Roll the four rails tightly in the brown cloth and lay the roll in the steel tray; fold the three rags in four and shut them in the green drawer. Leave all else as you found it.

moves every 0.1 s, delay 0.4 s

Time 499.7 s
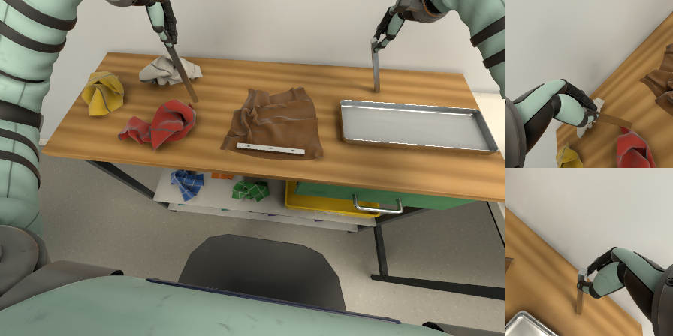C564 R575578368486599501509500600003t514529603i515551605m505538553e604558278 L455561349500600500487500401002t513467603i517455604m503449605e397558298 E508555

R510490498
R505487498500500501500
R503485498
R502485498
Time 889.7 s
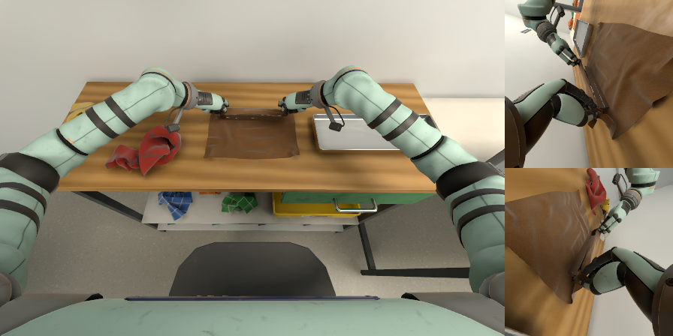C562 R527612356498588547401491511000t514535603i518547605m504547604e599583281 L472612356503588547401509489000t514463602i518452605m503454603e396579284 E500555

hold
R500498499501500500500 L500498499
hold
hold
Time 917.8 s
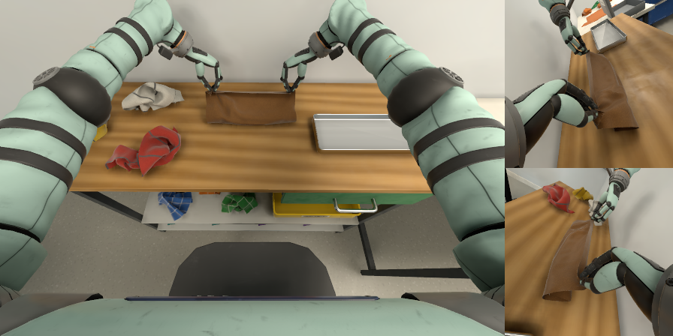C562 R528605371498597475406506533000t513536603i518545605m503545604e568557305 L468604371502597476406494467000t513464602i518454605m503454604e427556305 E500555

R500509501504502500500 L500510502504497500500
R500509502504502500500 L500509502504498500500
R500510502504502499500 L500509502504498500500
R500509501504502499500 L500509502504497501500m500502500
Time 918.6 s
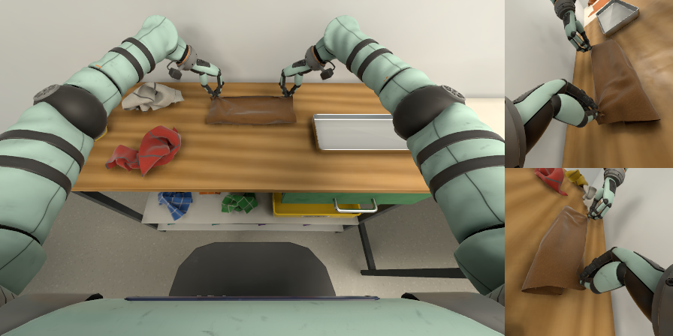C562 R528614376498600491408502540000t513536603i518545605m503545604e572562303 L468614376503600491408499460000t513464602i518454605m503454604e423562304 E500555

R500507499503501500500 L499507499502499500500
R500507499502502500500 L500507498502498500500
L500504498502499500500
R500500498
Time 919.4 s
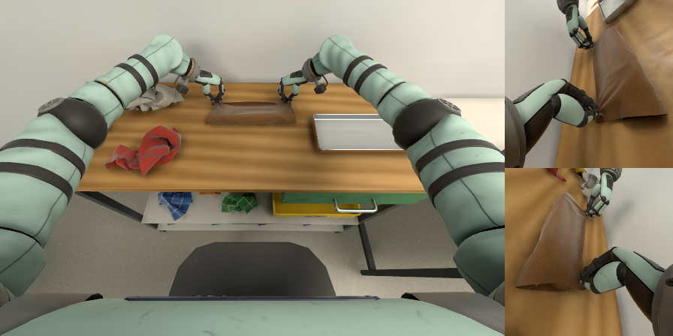C562 R528621377498600497410499544000t513536603i518545605m503545604e574567301 L468621377502600498410501456000t513464602i518454605m503455604e421566302 E500555

R500498500 L500498500500499500500
R500498501501501500500 L500498501
R500498502 L500498502501499500500
R500498502501501500500 L500498502501498500500t501492498
R500498502501502500500 L501498501
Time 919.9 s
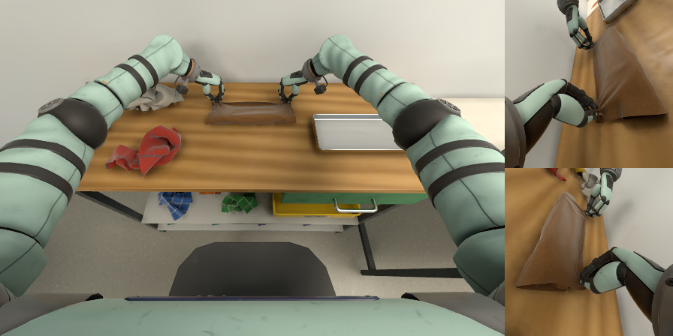C562 R528621377498600498410499544000t513536603i518545605m503545604e574567301 L468621378502600498410501456000t513464602i518454605m503455604e421566302 E500555

R500498501 L501498501501499500500
R500499501500501500500 L500499502501498500500t502492497i499509497m500502499
R500499502500502500500 L500499502
R500498502501502500500 L500498501
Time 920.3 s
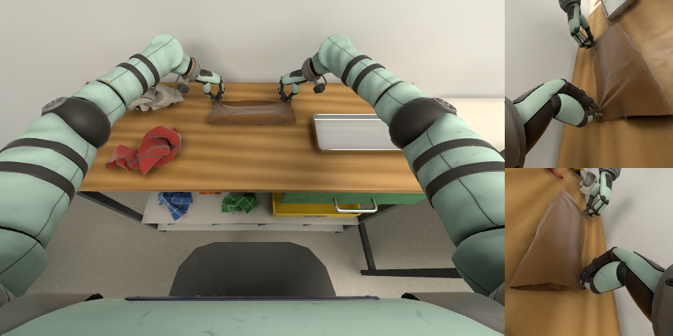C562 R528621379498600499411499546000t513536603i518545605m503544604e572566302 L468621379502600499411501454000t512463602i518454605m503456604e423566303 E500555

R500498501 L500498501501499501500
hold
L500498498500499500500
R500498498 L500498498t502492497
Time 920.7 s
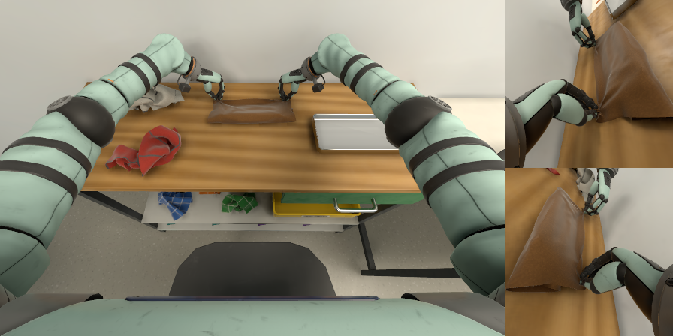C562 R528621380498600499412499548000t513536603i518545605m503544604e570566302 L468621381502600499412502453000t512463603i518454605m503457604e425566303 E500555

hold
hold
hold
hold
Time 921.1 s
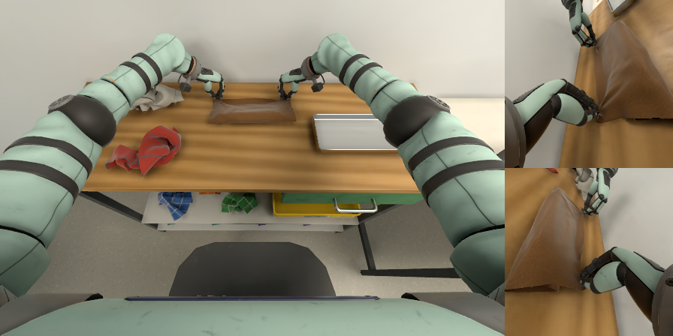C562 R528621381498600499412498548000t513536603i518545605m503544604e569566303 L468621381502600500413502451000t512463603i518454605m503457604e425565303 E500555

L500498497
R500497497
L500498497
R501498497
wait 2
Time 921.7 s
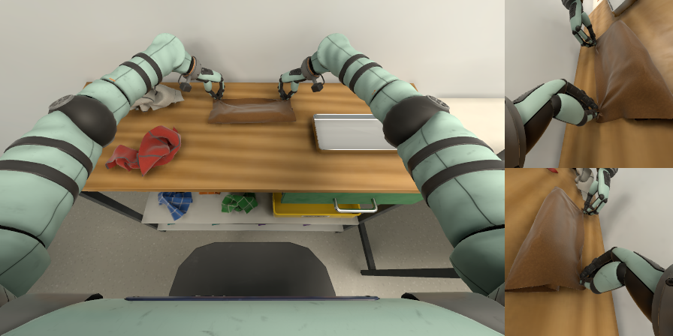C562 R528621381498600500412498548000t513536603i518545605m503544604e570566303 L468621381502600500413502451000t512463603i518454605m503457604e425565303 E500555

R500500498 L500500498
R500502498t501509497 L500502498
R501501497t500504498i499496498m500501500 L500501497t502496499i499505498m500499501
R502499497t500498501i499500500m500503501 L498499497t501502500i499500499m500496501
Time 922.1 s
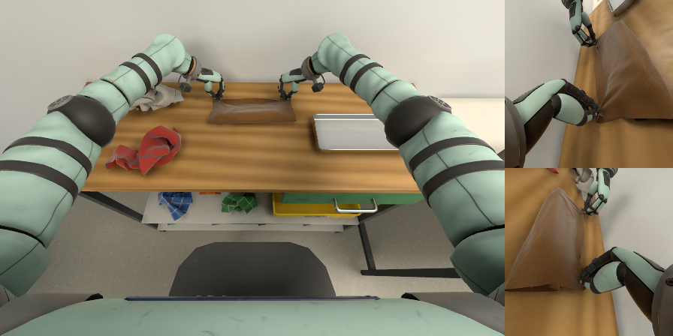C562 R528621381498600500412498548000t513536603i518545605m503544604e570566302 L468621381502600500413502451000t512463603i518454605m503457604e425565303 E500555

R503497498t500488501i500509500m500510501 L497498498t501512502i499491500m500490501
R503495498t500492502i500504501m500505501 L497496498t501508502i499497500m500495501
R502491497t500489501i500509500m500508500 L499491497t501512502i500492501m500492501
R500488496t500496500i500503500m500502500 L500487496t500504500i500498500m500497500
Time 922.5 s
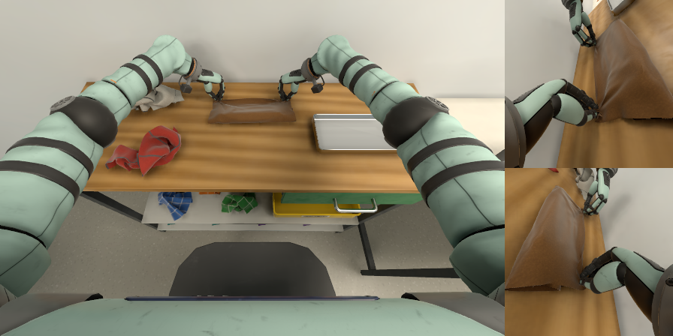C562 R528622381498600500412498548000t513536603i518546605m503545604e570566302 L468622381502600500413502451000t512463603i518454605m503456604e425566303 E500555

R499486495t500492500i500507500m500507500 L500486495t500508500i500492500m500493500
R500486496t500498500i500501500m500502500e505492501 L500486495t500501500i500499500m500499500
R500487496t500494500i500506500m500506500 L500486496t500505500i500494500m500495500
R500487497 L501488496t500504500i500496500m500495500e499492502
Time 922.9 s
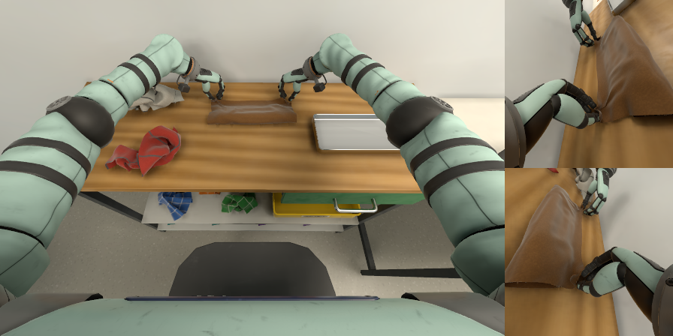C562 R529621381498600500412498548011t513527605i518551605m503552605e571566302 L467621381502600500413502451011t513472605i517449605m503449605e424565303 E500555

R500491497m500504500 L500491497
Lt500503500
hold
Lt500501500
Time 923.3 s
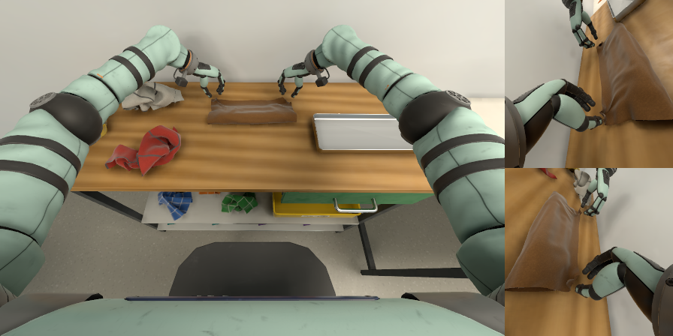C562 R529615380498600500412498548024t513521604i518558605m503558605e576562302 L467615380502600500413502451023t513478605i518443605m503443605e419562302 E500555

hold
hold
R497496495500508500500t500496500i500503500m500503500 L504496495500493499500t500503500i500496500m500497500
R495494491499516501500t500497500 L507494491499485499500i500497500m500498500
R494493488499518502500t500494500i500506500m500506500 L508493488499482499500t500506500i500494500m500494500
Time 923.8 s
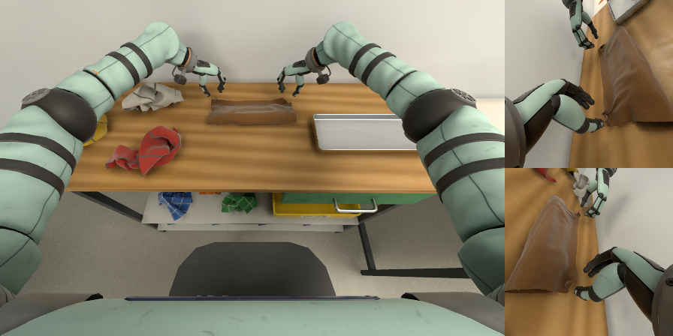C562 R529614380498600500412498548029t513519604i518560605m503561605e576562302 L467614380502600500413502451030t512482605i518440605m503439605e419562303 E500555

R494493488499517502500t500498500i500502500m500502500 L509493488499483498500t500502500i500498500m500498500
R494494489499517502500t500493500i500506500m500506500 L509494489499483498500t500506500i500494500m500494500
R494495490499517501500t500498500i500502500m500502500 L509495490499482498500t500502500i500498500m500499500
R494494490499517501500t500493500i500507500m500507500 L508494490499482498500t500507500i500494500m500494500
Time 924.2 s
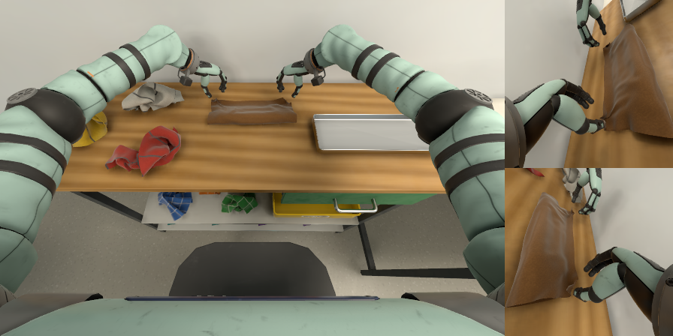C562 R528613377497600499421498561034t513516604i518563605m503563605e581561301 L469613378503600499421502439035t512484605i518437605m503437605e415561301 E500555

R493494489499517502500t500498500i500502500m500502500 L509494489499483498500t500502500i500499500m500499500
R493496488499517503500t500493500i500506500m500506500 L509496488499484498500t500507500i500494500m500493500
R493499488499516503500t500498500i500501500m500501500 L509499487499484498500t501502500i500498500m500498500
R493500488499515502500t500493500i500507500m500507500e499496502 L509500487499485498500t501507500i500493500m500493500e503497502
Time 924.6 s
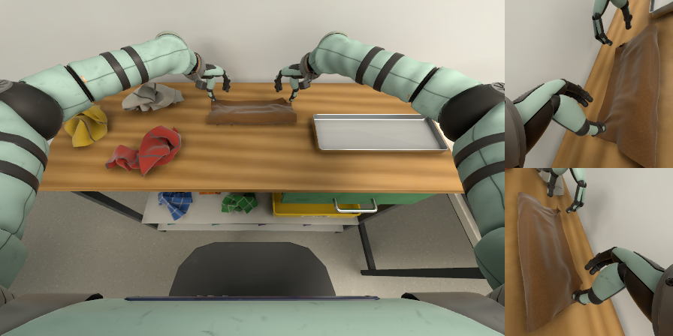C562 R525611374495600499439498579044t512511604i518568605m503568605e587557299 L473611374506600499440503420044t512489605i518432605m503432605e409556300 E500555

R492500488499515502500t500498500i500502500m500502500 L510500488499485497500t500503500i500497500m500497500e504498502
R493500488499516502500t500493500i500507500m500507500 L510500488499485497500t500508500i500492500m500492500
R493500487499516502500t500497500i500502500m500502500 L509500487499484498500t500503500i500497500m500497500
R492501487499515502500t500492500i500507500m500507500 L509501487499484498500t500507500i500493500m500493500
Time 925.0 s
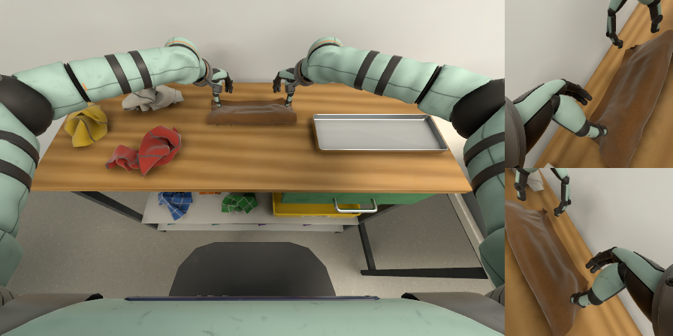C562 R521610368490600500464497593055t512505604i518573605m503573605e590553299 L478610368509600500464503407055t513494605i518427606m503427605e408552300 E500555

R493500489500514502500t500491499i500506500m500510500 L509500488500486498500t500509499i500492499m500491500
R496499493500509502500i500506500 L506499493500492499500
Ri500505499 L502498497500497499500
hold
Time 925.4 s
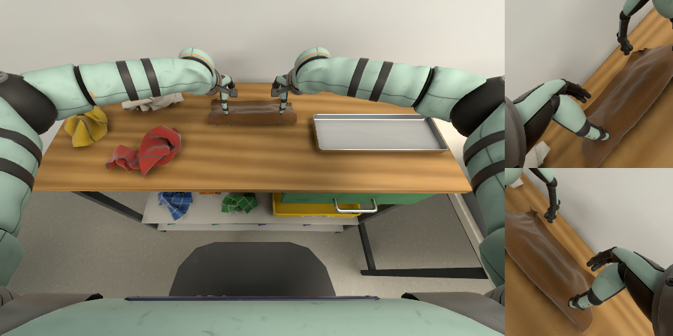C562 R518611364488599501484497599065t512500605i518578606m503578605e589554299 L481611364512599501484503401067t513500605i518421606m503421605e409553301 E500555

Li500499500
hold
hold
R500499499 L500499499
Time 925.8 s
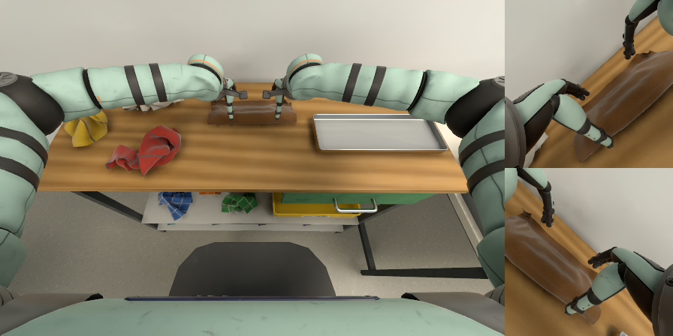C562 R517611362486599502495497600080t512492604i518587605m503588605e588555300 L483611362514599502495503400080t513509604i518413605m503412605e411554301 E500555

L500500499
hold
R500499499
L500498499
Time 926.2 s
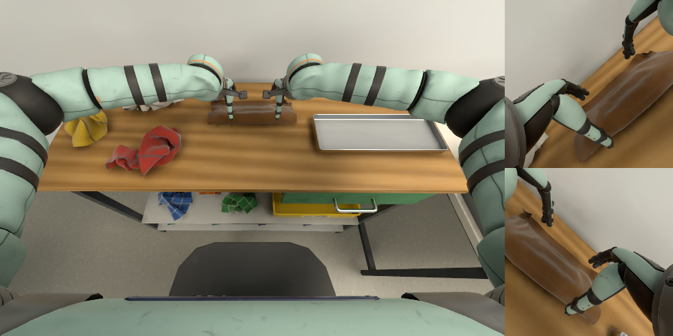C562 R517611362486599502495497600080t512492604i518587605m503588605e588555300 L483611362514599502495503400080t513509604i518412605m503412605e411554302 E500555

hold
R500500498t500500501i500499501m500498500 L500500499t500499501i500501501m501501500
R500503498 L500503499
R500505498t501502501i500497501m500497500 L500505498
R500506498 L500506498t500494502i500504501m500502500
R500506498t500502501m501500500 L500506498t500499501i500503500
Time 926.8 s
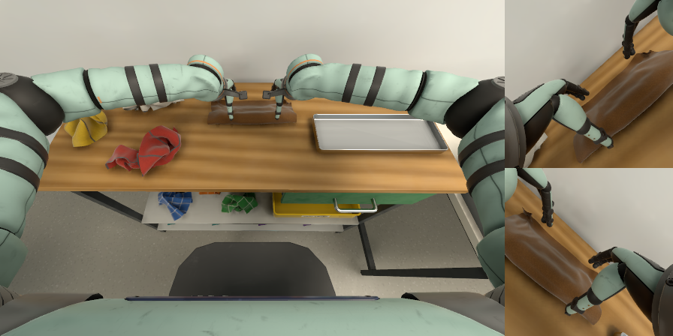C562 R517612362486599502495497600080t512492604i518587605m503588605e588555300 L483611362514599502495503400080t513509604i518412605m503412605e411554301 E500555

R500506498t500506501m500499500 L500506498t500499501i500502501m500501500
R500506498t500502500i500502499m500498500 L500506498t500495501i500504501m500503500
R500505498t500501500i500503499m500499500 L500505499t500499500i500501500m499500500
R500505498t500504501i500499500m500498500 L500505499t500496501i500503500m500501500
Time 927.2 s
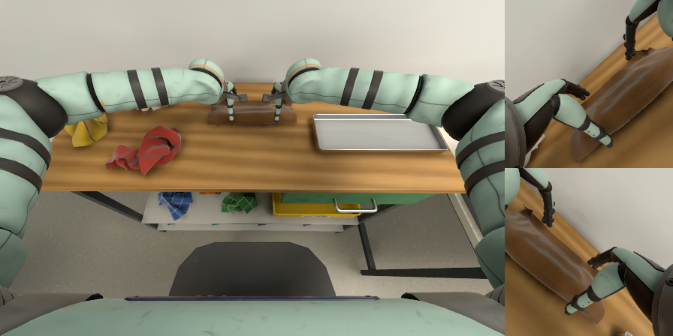C562 R517615362486599502495497600078t513493604i518583606m503585605e587557299 L483614361514599502495503400078t513506605i518416606m504414605e411556301 E500555

R500505498t500499500i500501499m500499500 L500505498500500501500t500502499i500498499m500501500
R500505499t500503500i500502499 L500505498t500500501i500499500
R500505499t500498499i500505498 L499505499t500496501i500502501m500503500
R500505499 L499505499t500501500i500499500m500501500
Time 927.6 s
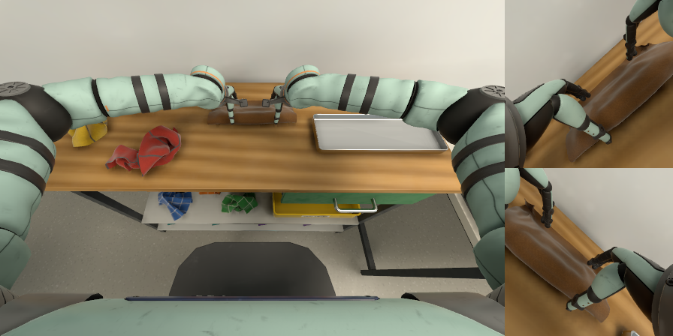C562 R517617361486599502495497600074t513496605i518582606m503584605e587559299 L483617361514599502495503400073t513503605i518419606m504416605e412558301 E500555

R500505499t500503500i500502499m500497500 L500505499t500497500i500502500m500501500
R500503499t500499500i500502499m500499500 L500503499t500493501i500505500m500502500
Rt500504500i500503499m500499500 Lt500489501i500508501m500504500
Rt500497500i500506498m500501500 L500499499t500504499i500497499m500499500
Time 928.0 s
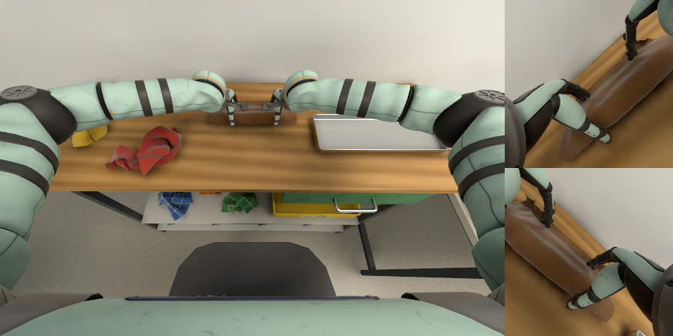C562 R517620361486599502495497600071t513498605i518580607m503583605e587560299 L483620361514599502495503400073t513503605i518418606m503417605e412559301 E500555

Lt500508498m500498500
hold
Rt500501500i500503499m500498500 Lt500502499i500500499m500501500
Ri500501499 Lt500497500i500503500m500502500
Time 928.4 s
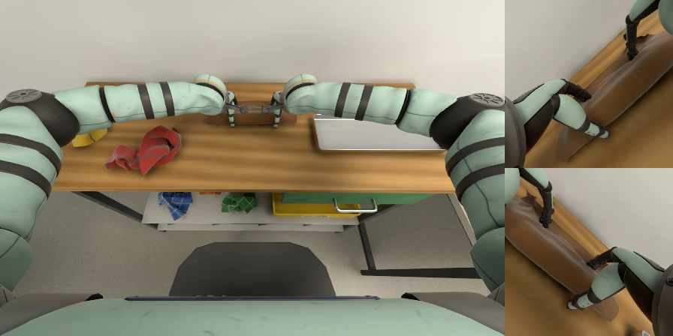C562 R517622361486599502495497600070t513498605i517580607m503582605e586562299 L483622361514599502495503400062t513496606i518423606m503419605e413561301 E500555

Lt500487501i500509501m500506500
Lt500500499i500499500m500501500
Li500498500
Lt500506499
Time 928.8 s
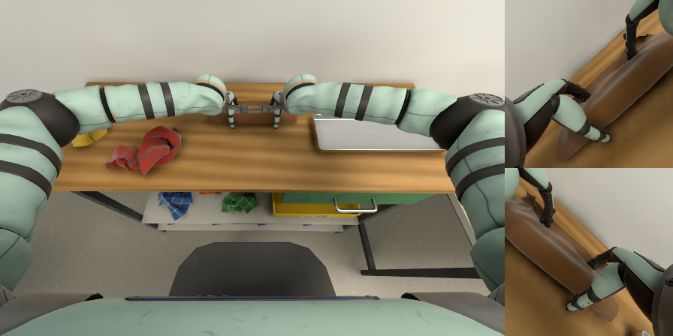C562 R517622361486599502495497600073t513496605i517582606m503582605e586562299 L483622361514599502495503400072t513503605i518419605m503418605e413561301 E500555

Rt500502500i500506499m500499500
Rt500511501i500499500m500496500
Rt500500499i501502499m500501500
Ri501499499m500501500
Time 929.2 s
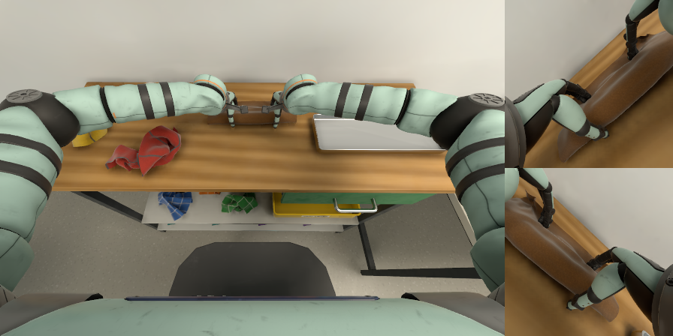C562 R517622361486599502495497600069t513498605i517580607m503580605e587562299 L483622361514599502495503400065t513499605i518421606m504421605e413561301 E500555

Rt500497499i500500499m500499500 Lt500498500i500502500m500502500
Ri500498499m500498500 Lt500493501i500503500
Rt500503500i500497500m500496500 L500498500t500496500i500502500m500502500
R500499500i500496500 Lt500495500i500502500
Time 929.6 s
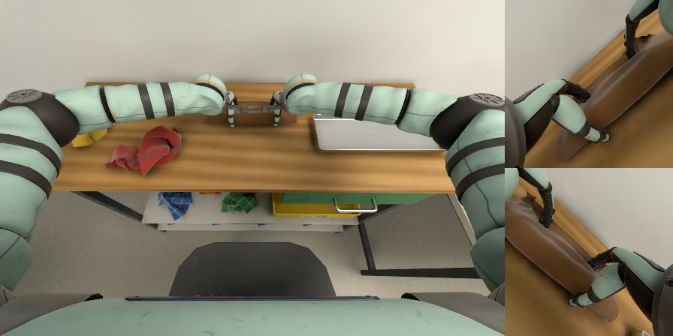C562 R517622361486599502495497600063t513504605i517580607m503578605e587562299 L483622361514599502495503400069t513502604i518420606m504420605e413561301 E500555

Rt500508501i500496501 Lt501487500i500508501m500505500
Rt500517500i500491501m500495500 Lt500497500i500502500m500502500
Rt500502500i500497500m500498500 Lt500488500i500508500m500505500
R500498499t500507500i500496500m500496500 Lt501480497i500513499m500508499
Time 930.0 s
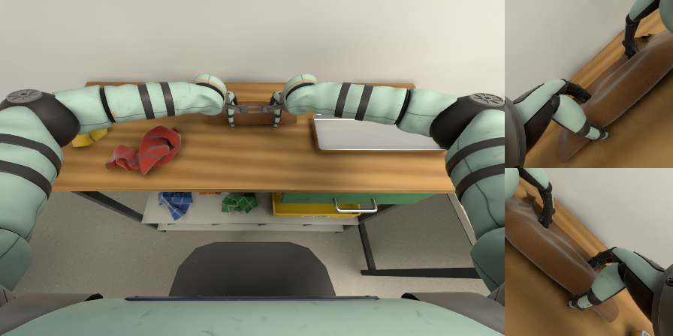C562 R517622361486599502495497600065t513501604i518579605m503578605e587562299 L483622362514599502495503400062t513497605i518422605m504422605e413561301 E500555

Rt501517497i500489499m500492499 Lt501477496i500516499m500510499
Rt502526494i499483498m500489498 Lt502476493i500518497m500512498
Rt502525493i499482497m500488498 Lt502475492i499520496m500511498
Rt502525493i500481496m500488498
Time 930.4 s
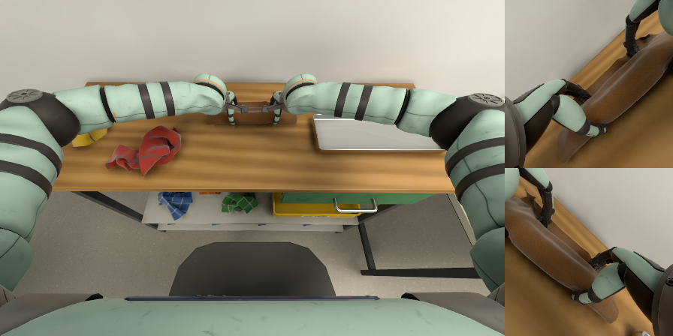C561 R517622362486599502495497600050t513510605i518572606m503574605e586562299 L483622362514599502495503400049t513489605i518429606m504426605e413561301 E500555

Ri500481496 L500499499t502474492i499520496m500511498
Rt502527492i500481496m500488498 Lt502473492i500520496
Ri499480496m500488498 Lt502472492i500520496m500511498
Rt502529491m500487498 Li500521496m500511498
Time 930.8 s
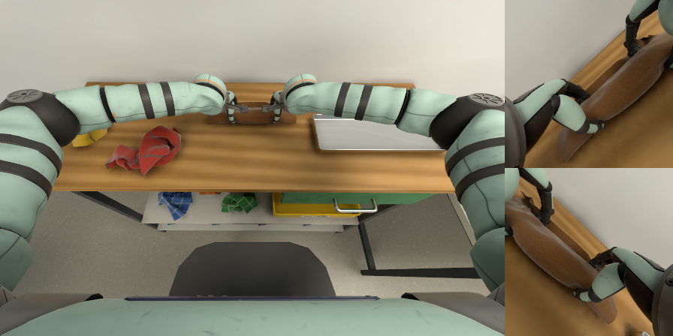C562 R517622362486599502495497600041t513515604i517569606m503569605e586562299 L483622362514599502495503400041t513485604i518431606m504431605e413561301 E500555

Lt502471492
Ri500480496 Lm500511498
R500498499
L500498499
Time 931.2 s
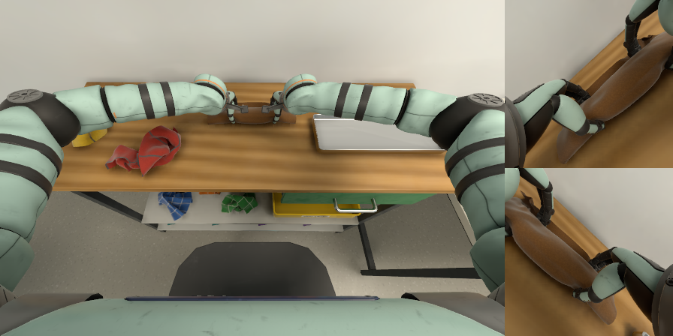C562 R517622362486599502495497600040t513514605i518568605m503567605e586562299 L483622362514599502495503400041t513486604i518432605m503433605e413561301 E500555

R500497499t502530491 L500497499t502470491m501511498
R500495498 L500495498
R500494498m501487497 L500494498
R500493499i500480496 L500493499
R500491498 L500491498
R500490497t502531491m500487497 L500490497
R500490497m500487497 L500490497t502470491i499520496m500512498
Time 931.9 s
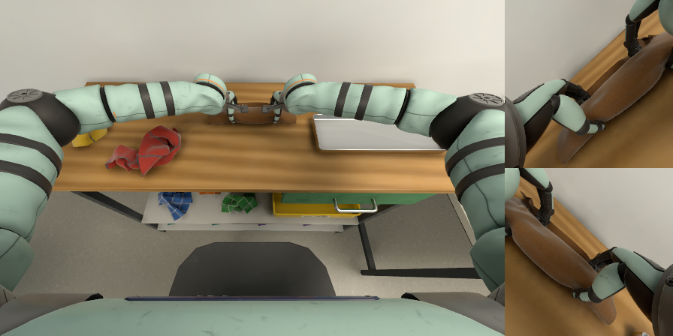C562 R517622362486599502495497600040t513514605i517567605m503566605e586562298 L483622361513599502495503400040t513486605i518433605m503434605e413561301 E500555

R500493498t502524492i499488497m500486497 L500493498t502485495m500509499
R500494500t501516494m500493499 L500493500i499512497
R500493499t501516494i499487496m500493499 L500493499t500493498i500510497m500504499
R500493498t502517493i500486496m500492499 L500493498t500497500i500507499m500502500
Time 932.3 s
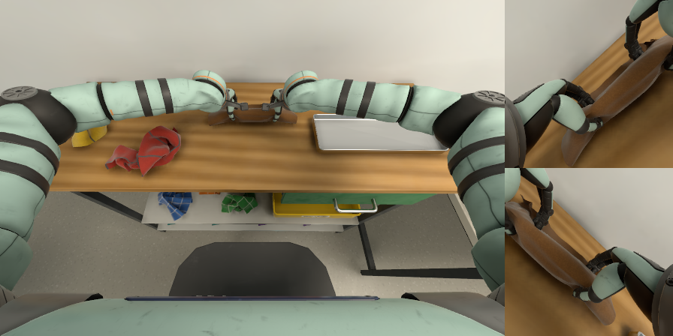C562 R517619361486599503495497600025t514522604i518556604m504564605e587560299 L483619361514599502495503400017t513472602i518446604m504439604e412559301 E500555

Rt502519492i500486495m500492498 Lt499501501i500504499m500501500
Ri500485495m500492498 Lt500499500
Rt502520491m500491497 Lt500496499i500504499m500502500
Ri500485495 Lt500494499i500504499
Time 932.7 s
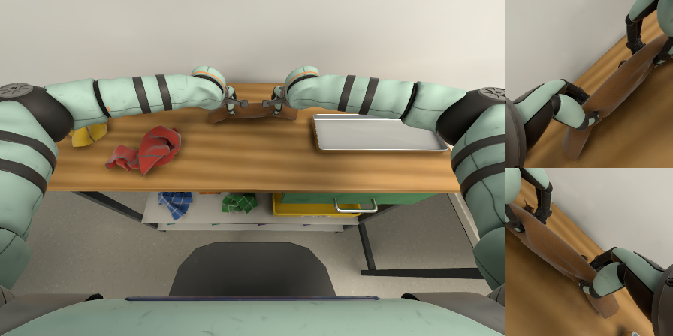C562 R517617361486599502495497600010t513531602i517554604m504554604e587559298 L483617361513599502495503400012t514469602i517444605m504444604e412558301 E500555

Rt502521491 Lt500493498i500505499
Ri499485494 Lt501492498i500506499m500503499
Ri499484494m501491497 Lt501491497i500507498
Rt502522490 Lt501490497i500508498m500504499
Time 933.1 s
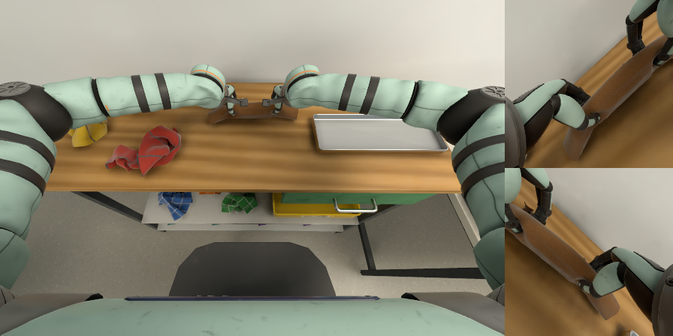C562 R517617361486599502495497600009t513531603i518553605m503553605e587559299 L483616361514599502495503400014t513472603i518445605m504445605e412558301 E500555

Lt501489497i499509498
Lt501487496
Lt501486495i499511497m500505498
Rm500491496 Lt501484494i500512496m500506498
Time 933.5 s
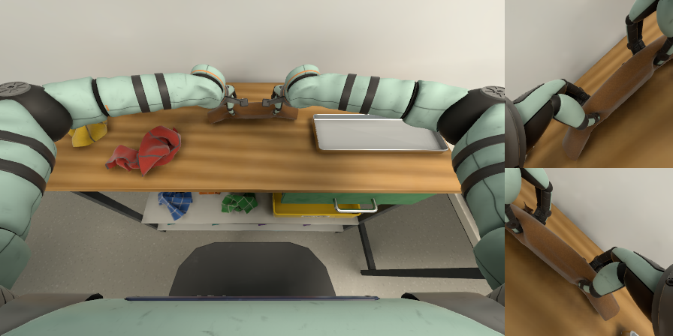C562 R517617361486599502495497600009t513531603i518553605m503552605e587559299 L483616361514599502495503400013t513471604i518445605m504446605e412558301 E500555

Lt502483494i500513496
Lt502482493i500514495m500507497
Lt502481492
Lt502480492i499515495m500508497
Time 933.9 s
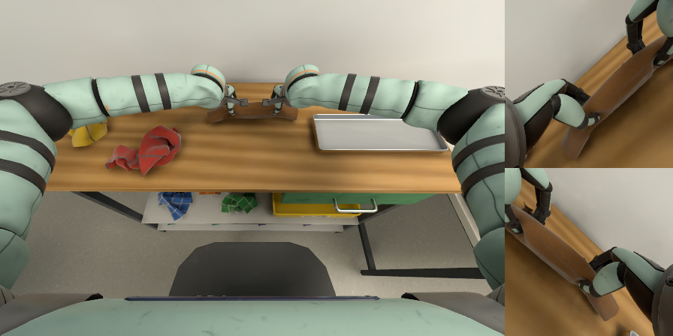C562 R517617361486599502495497600009t514531603i519553605m504552605e587559299 L483616361514599502495503400012t513471604i517445605m504446605e412558301 E500555

L500498498t502479491i499516494
Lt502478491
Rt502519491i498487495 Lt500494499i499505499m500502500
Rt503520491m501493498 Lt501484495i499511497m500506498
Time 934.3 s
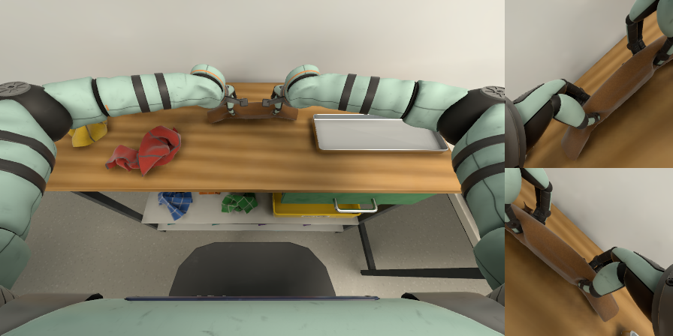C562 R517617361486599502495497600009t513531603i519553605m503552605e587559299 L483616361514599502495503400012t513471604i518446605m503446605e412558301 E500555

Rt503522490i499488495 Lt502475489i499517494m501509496
Rm501493498 Lt503473488i499519493m501510496
Ri500488495m500492497
Rt503523489
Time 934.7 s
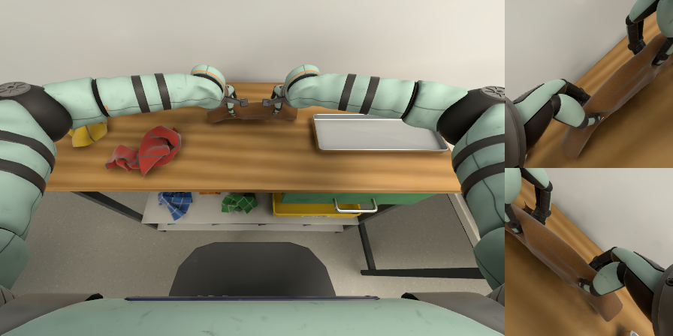C562 R517617361486599502495497600004t513532603i518548604m503549604e587559299 L483616361514599502495503400012t513472604i518446605m503447605e412558301 E500555

Ri499487495
hold
hold
R500499499
